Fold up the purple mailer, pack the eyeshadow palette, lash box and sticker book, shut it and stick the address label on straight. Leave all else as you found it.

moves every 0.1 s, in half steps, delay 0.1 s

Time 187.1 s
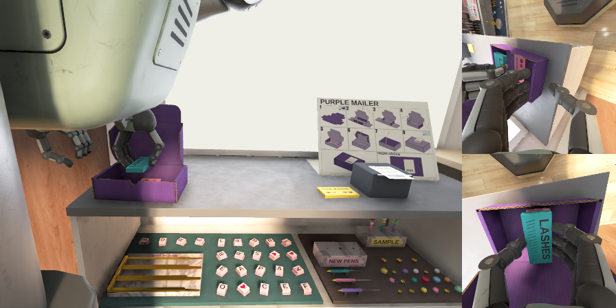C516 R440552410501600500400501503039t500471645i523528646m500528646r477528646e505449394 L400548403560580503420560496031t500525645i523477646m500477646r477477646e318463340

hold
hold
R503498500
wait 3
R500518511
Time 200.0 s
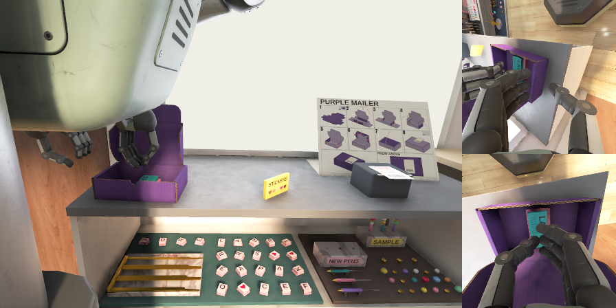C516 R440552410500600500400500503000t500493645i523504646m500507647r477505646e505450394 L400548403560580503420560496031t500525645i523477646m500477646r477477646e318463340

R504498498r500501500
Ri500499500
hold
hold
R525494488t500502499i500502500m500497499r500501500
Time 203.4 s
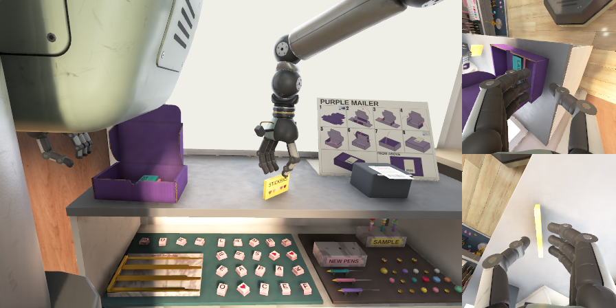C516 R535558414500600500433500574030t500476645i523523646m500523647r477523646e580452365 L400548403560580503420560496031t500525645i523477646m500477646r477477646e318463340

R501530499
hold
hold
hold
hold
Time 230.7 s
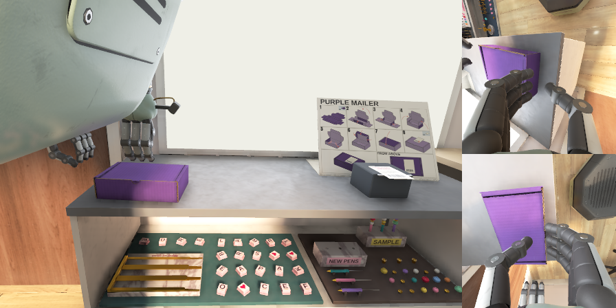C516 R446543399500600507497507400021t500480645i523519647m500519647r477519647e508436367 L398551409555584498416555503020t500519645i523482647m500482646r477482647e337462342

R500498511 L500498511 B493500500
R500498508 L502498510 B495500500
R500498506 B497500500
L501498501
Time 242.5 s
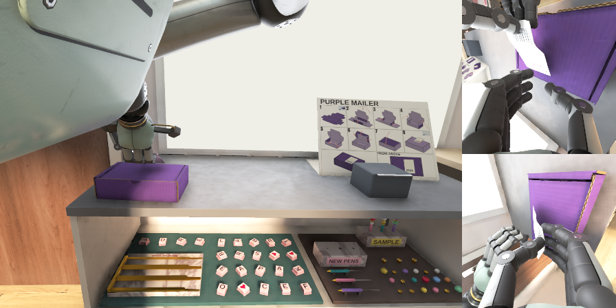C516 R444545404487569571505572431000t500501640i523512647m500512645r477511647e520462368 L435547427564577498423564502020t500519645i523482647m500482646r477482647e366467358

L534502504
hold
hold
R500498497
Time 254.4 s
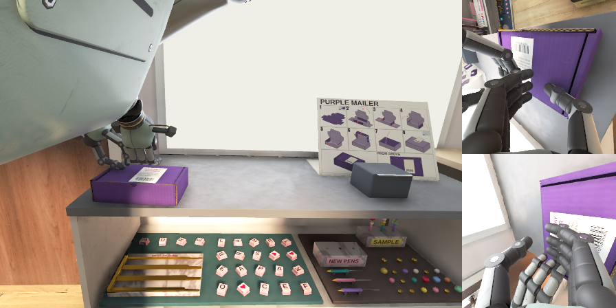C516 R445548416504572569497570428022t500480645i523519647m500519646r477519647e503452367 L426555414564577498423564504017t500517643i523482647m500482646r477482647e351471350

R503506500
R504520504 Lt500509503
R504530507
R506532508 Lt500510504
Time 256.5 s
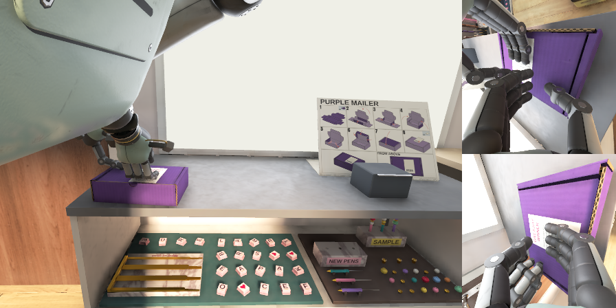C516 R445554406503572569497570428021t500480645i523518646m500518647r477518646e501458367 L427554414564577498423564504019t500518644i523482647m500482646r477482647e352471350

R500504459r500505502e464484494
R500506459i500504501e463486493
R500506467
R502506477 Lt500514504
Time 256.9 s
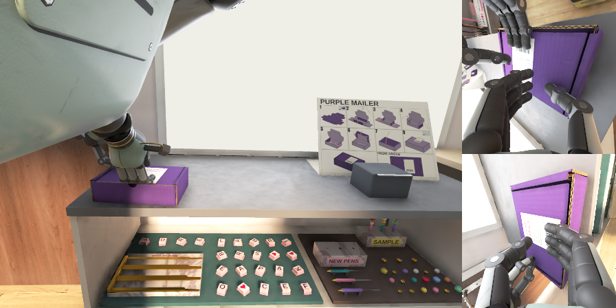C516 R445554399503571570497570429020t500480645i523517647m500517647r477519647e495455366 L427554414564577497423564504019t500518644i523482647m500482646r477482647e352471350

Ri500507501m500507501r500504500
Rm500508501
Ri500507501
R501496496t500496500i500511501m500511501r500507500e497490497 L503500497t500518504i500496500m500496500r500496500
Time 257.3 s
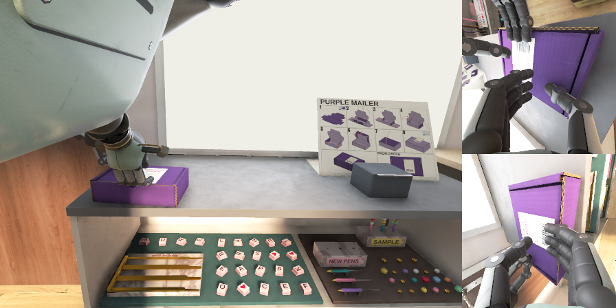C516 R445554397503572570497570428020t500480645i523518646m500517646r477520647e494455366 L427554414564577498424564504019t500518644i523482647m500482646r477482647e352471350

R501476496t500493500i500515501m500516501r500511500e491464495 L503480497t500523503i500492500m500493500r500493500
R511456502t500490501i500518501m500519501r500511500e500444494 L490456496t500527501i500490500m500490500r500490500
R529438510t500488501i500512500m500512500r500508500e521426495 L472434495t500527499i500489500m500489500r500489500
R550440517t500491500i500503499m500503499e544426497 L454428493t500509499i500491500m500491500r500491500
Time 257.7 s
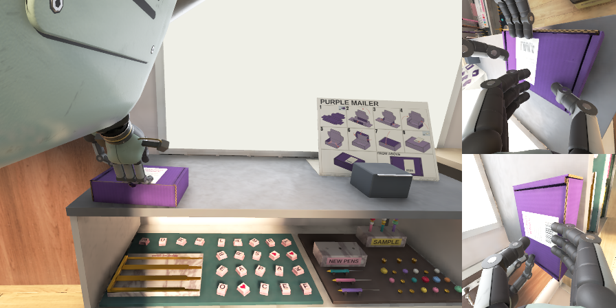C516 R446550397503572569497569428039t500474645i523531647m500532647r477529647e494448365 L426550414564577497423564504041t500535647i523476647m500476647r477476647e350469349

R569452526m500498500r500501500e564438499 L433440490t500495499
R570464527i500497500m500497500e572460502 L429456491t500489499
R556474522e572484505 L440470494i500499500
R536484514i500499500e555500505 L460480496
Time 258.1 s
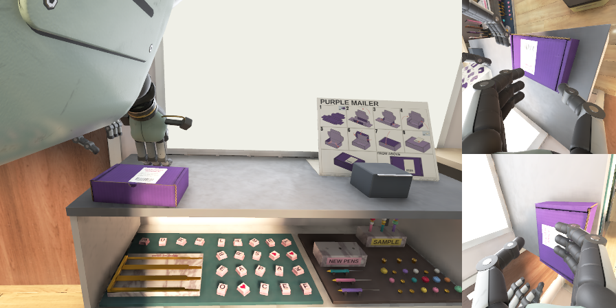C516 R458539402503572569497570428051t500466645i523534646m500534647r477533647e506435365 L413537413564577498424564504055t500540645i523467647m500467647r477467647e342461344

R517494505 Lt500497500
R504498498
hold
hold
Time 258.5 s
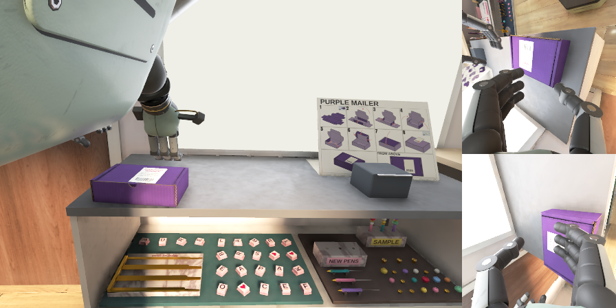C516 R463537404503572569497569428050t500465645i523533647m500534647r477533647e513434365 L408535413564576497424564504051t500535645i523467647m500467647r477467647e340460342

hold
hold
R504498498
hold
hold
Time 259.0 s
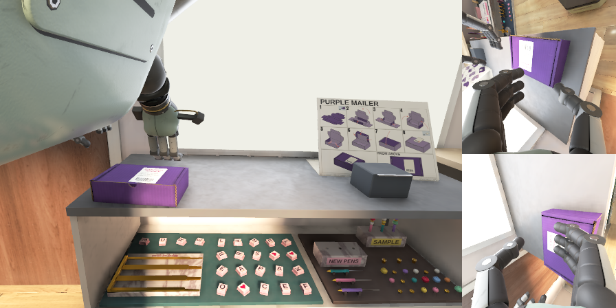C516 R463537404504572569497569428050t500465645i523533647m500534647r477533647e512434365 L408535413564577497424564504050t500535645i523467647m500467647r477467647e340460343

hold
hold
hold
hold
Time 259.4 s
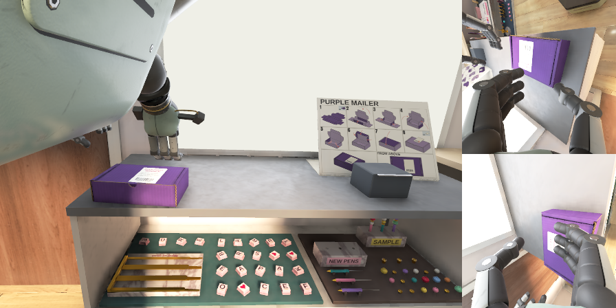C516 R463537404504572569497569428050t500465645i523533647m500534647r477533647e513434365 L408535413564577497424564504050t500535645i523467647m500467647r477467647e340460343

hold
hold
hold
hold
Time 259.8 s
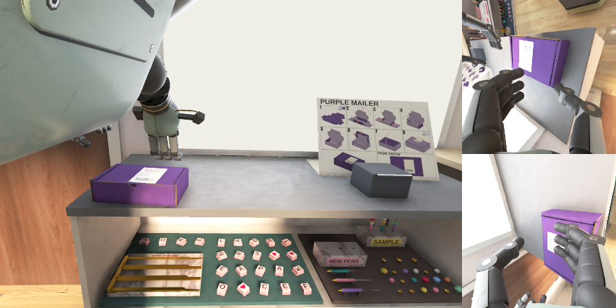C516 R463537404504572569497569428050t500465645i523533647m500534647r477533647e513434365 L408535413564577497424564504050t500535645i523467647m500467647r477467647e340460343

done
